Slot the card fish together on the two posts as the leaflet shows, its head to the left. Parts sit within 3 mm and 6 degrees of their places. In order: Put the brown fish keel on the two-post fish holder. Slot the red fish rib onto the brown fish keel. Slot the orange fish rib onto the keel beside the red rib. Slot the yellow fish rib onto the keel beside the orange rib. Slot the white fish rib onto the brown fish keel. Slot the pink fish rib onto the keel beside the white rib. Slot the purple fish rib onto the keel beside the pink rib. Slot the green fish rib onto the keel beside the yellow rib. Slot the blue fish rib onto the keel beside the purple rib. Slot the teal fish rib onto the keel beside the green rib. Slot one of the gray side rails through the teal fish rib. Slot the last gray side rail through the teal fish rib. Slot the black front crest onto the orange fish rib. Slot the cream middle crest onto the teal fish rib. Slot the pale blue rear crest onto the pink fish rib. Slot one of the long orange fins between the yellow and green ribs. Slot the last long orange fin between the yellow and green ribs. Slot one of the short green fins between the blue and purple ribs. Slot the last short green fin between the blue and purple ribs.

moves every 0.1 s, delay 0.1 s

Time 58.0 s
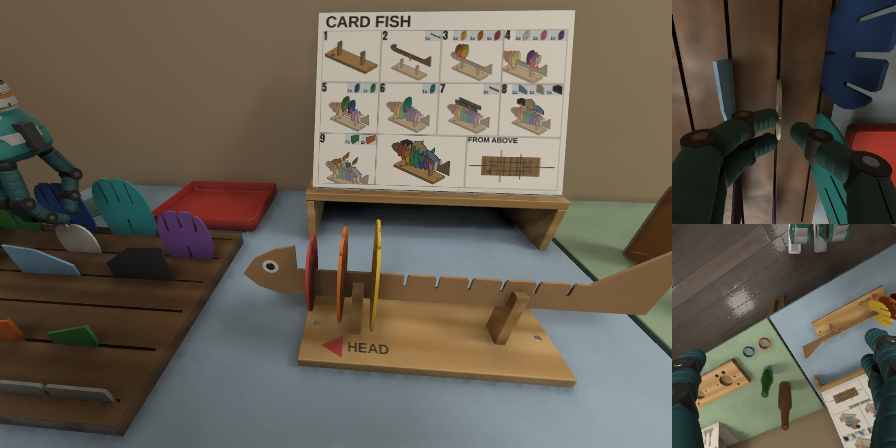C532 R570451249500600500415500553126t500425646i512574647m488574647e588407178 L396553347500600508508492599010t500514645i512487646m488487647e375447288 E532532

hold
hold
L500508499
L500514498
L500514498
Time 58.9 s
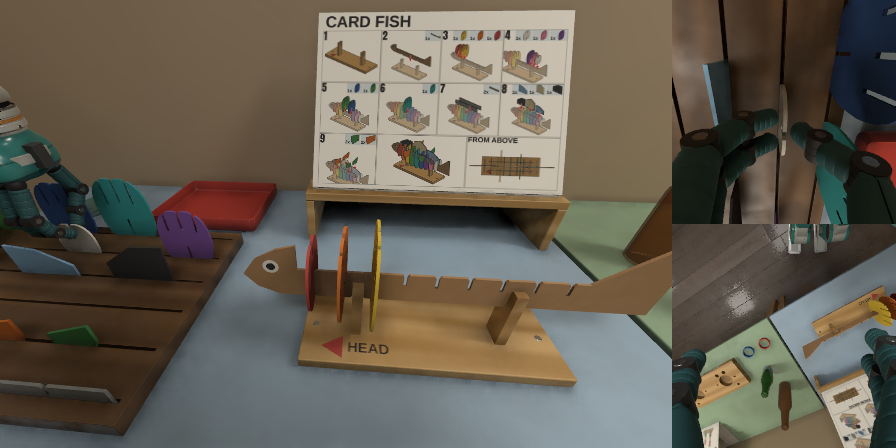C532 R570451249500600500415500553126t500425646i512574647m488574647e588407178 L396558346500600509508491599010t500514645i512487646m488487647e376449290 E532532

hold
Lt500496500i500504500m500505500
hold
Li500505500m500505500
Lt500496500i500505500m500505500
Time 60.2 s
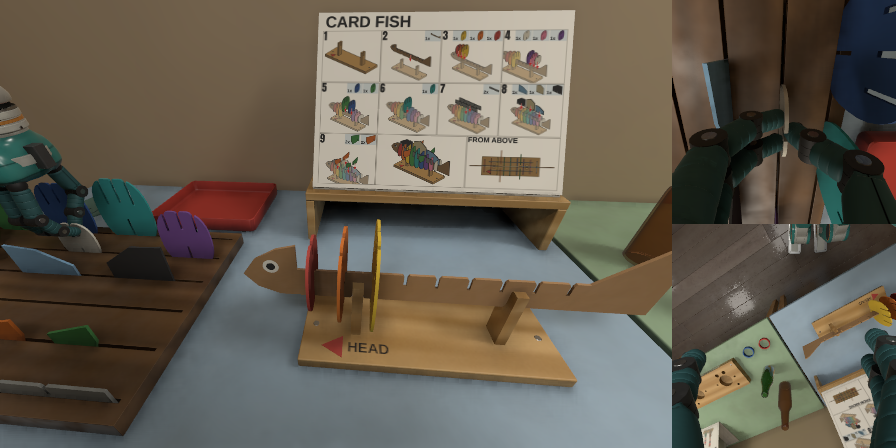C532 R570451249500600500415500553126t500425646i512574647m488574647e588407178 L396557346500600509508491599000t500509645i512493646m488494646e376449290 E532532

L500469500
L500457501
L505451499499501500500
L514451497499503500500
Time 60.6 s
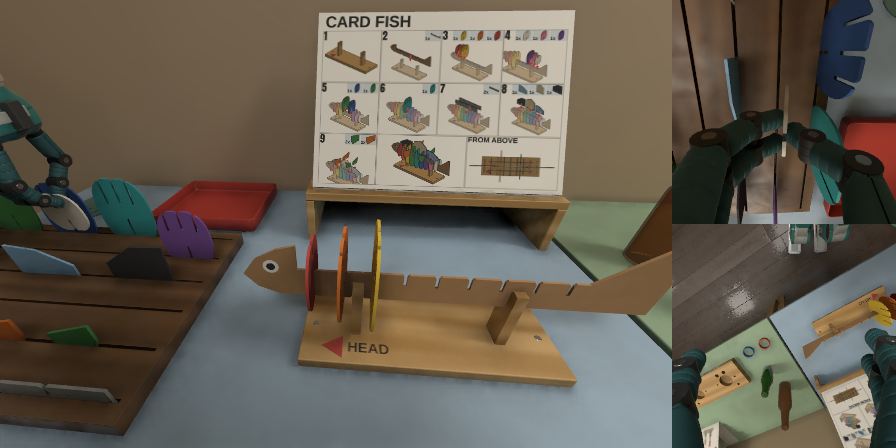C532 R570451249500600500415500553126t500425646i512574647m488574647e588407178 L396543346500600509508491599000t500508644i512493646m488494646e374444284 E532532

R500500500 L526460494499507500500
L540472491499511500500
L548482488499513501500
L552488488498514501500
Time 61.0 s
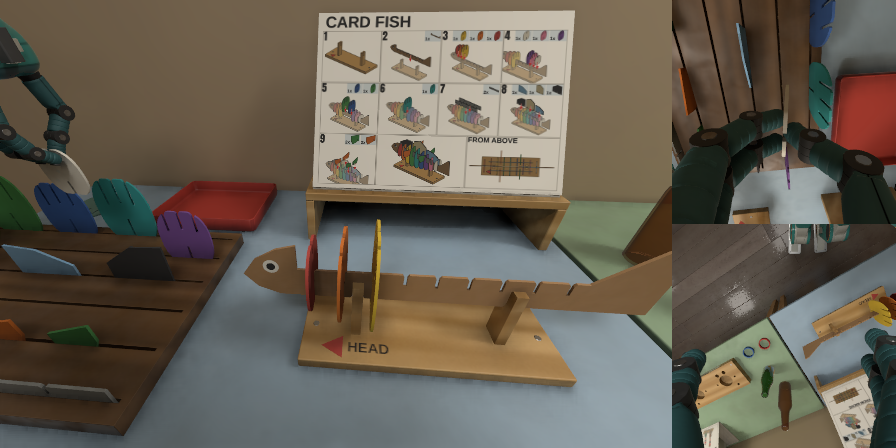C532 R570451249500600500415500553126t500425646i512574647m488574647e588407178 L413526342501600508523492597000t500508644i512493646m488494646e374440280 E532532

L552490487498514500500
L553491487498514500500
L553491487499515500500
L553492488499515500500
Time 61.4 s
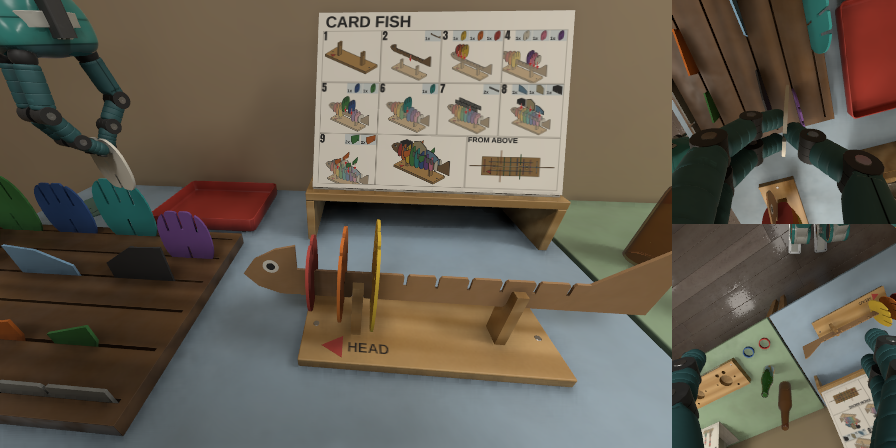C532 R570451249500600500415500553126t500425646i512574647m488574647e588407178 L434522337501600505542495591000t500508644i512493646m488494646e376443287 E532532

L553492488499514501500
L553493487498514501500e527513535
L553494487498514500500e532510534
L553495487499514500500e536509533
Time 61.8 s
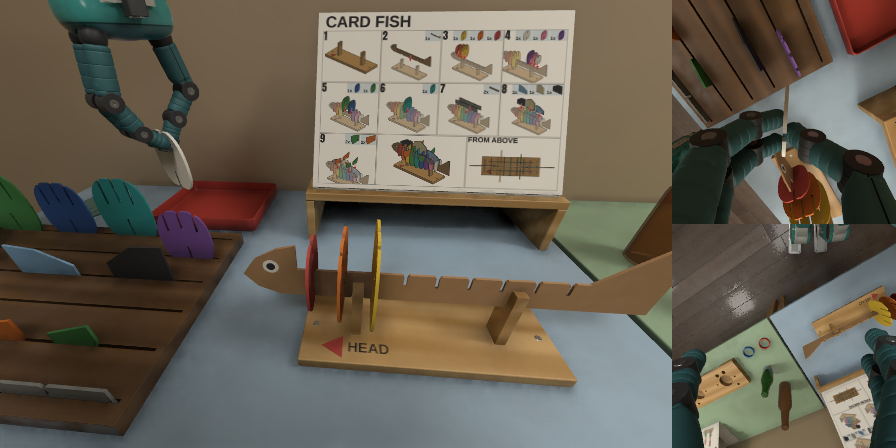C532 R570451249500600500415500553126t500425646i512574647m488574647e588407178 L460519330501600503563497578000t500508644i512493646m488494646e389450305 E532532

L553497487499514501500e541512533
L553498488499514501500e545513531
L554497488499515500500e548510527
L554498487499515500500
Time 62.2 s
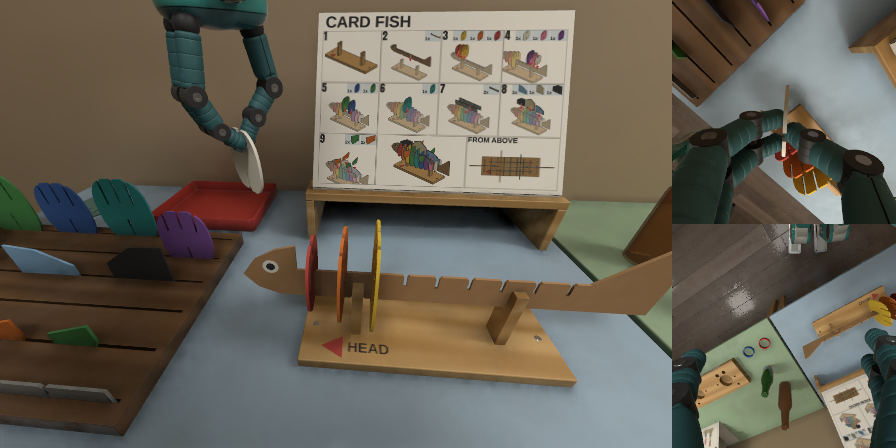C532 R570451249500600500415500553126t500425646i512574647m488574647e588407178 L481517325500600502576499565000t500508644i512493646m488494646e404454315 E532532

L553499487500514501500
L553499487500514501500
L553500487500514501500
L554500487500514501500
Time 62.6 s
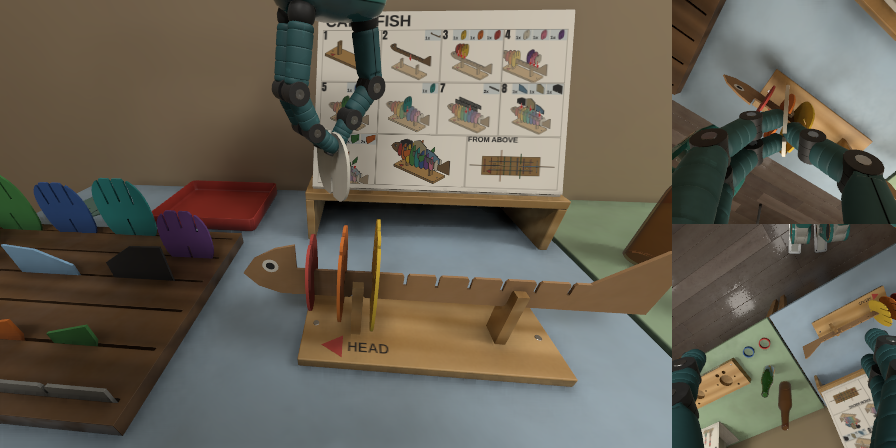C532 R570451249500600500415500553126t500425646i512574647m488574647e588407178 L508517319498600501590501544000t500508644i512493646m488494646e434459325 E532532

L554500487499515501500
L554500487499515500500
L554500487500514500500
L553500487500514500500
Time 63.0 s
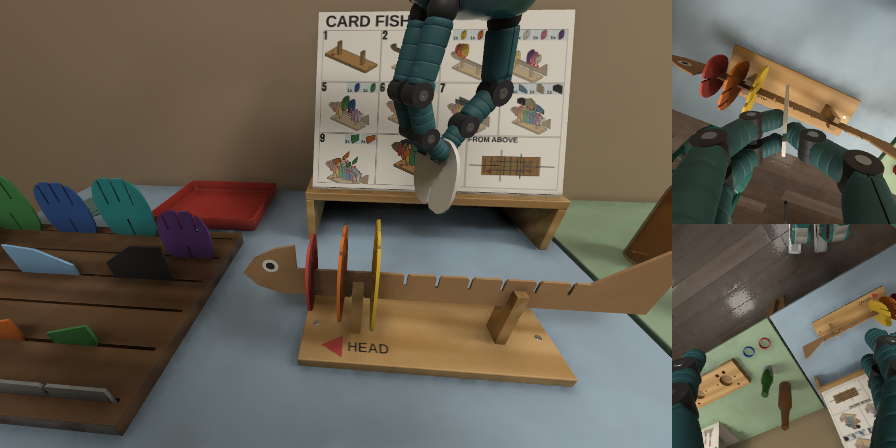C532 R570451249500600500415500553126t500425646i512574647m488574647e588407178 L529517313497600500597503525000t500508644i512493646m488494646e453460324 E532532

L553500487500514501500
L554500487500514501500
L552506487500514500500
L547516489500513500500
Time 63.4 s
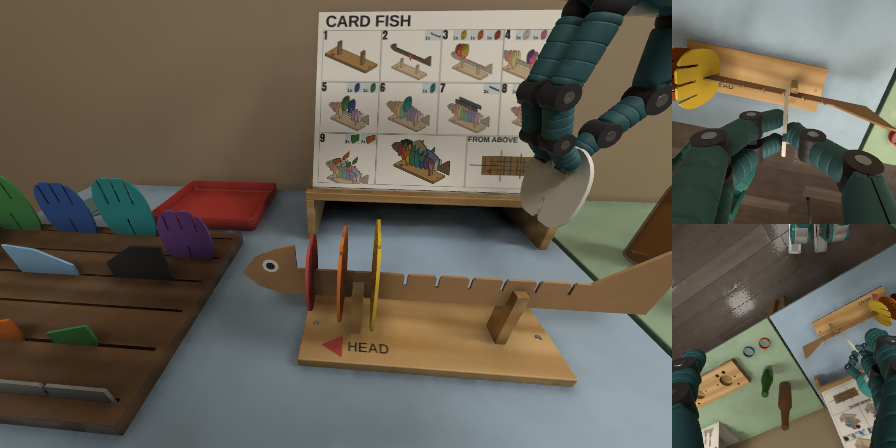C532 R570451249500600500415500553126t500425646i512574647m488574647e588407178 L555518307494600500600506501000t500508644i512493646m488494646e484462313 E532532

L535524492500509500500
L517529496500505499500
L504527500
L500519501
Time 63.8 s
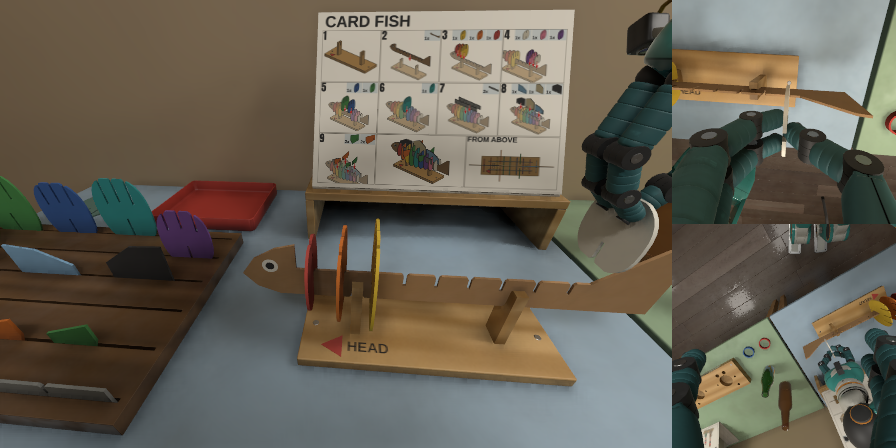C532 R570451249500600500415500553126t500425646i512574647m488574647e588407178 L564528304494600500599506492000t500508644i512493646m488494646e493466307 E532532

L500511500
hold
hold
hold
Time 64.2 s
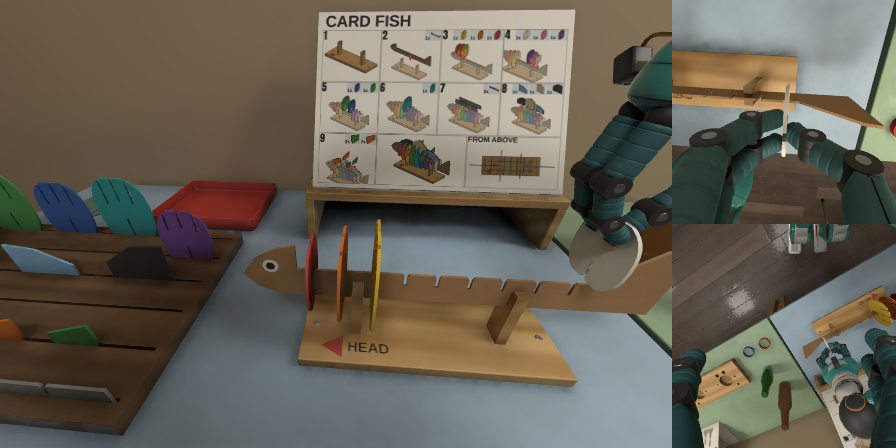C532 R570451249500600500415500553126t500425646i512574647m488574647e588407178 L564532304494600501600506492000t500508644i512493646m488494646e493469307 E532532

hold
L499504502
L498508504499500501500
L498510503
L500510500500500500500
